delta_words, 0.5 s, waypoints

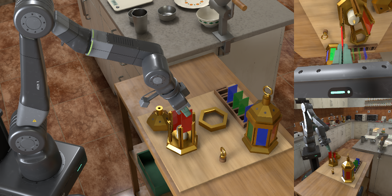R 55 955 980, 39 91 16, -38 0 93, 2. Base. Camera 1976, -5 67 74, 100 8 0

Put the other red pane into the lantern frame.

R down 67 tipaway 0 close 2 B500500500
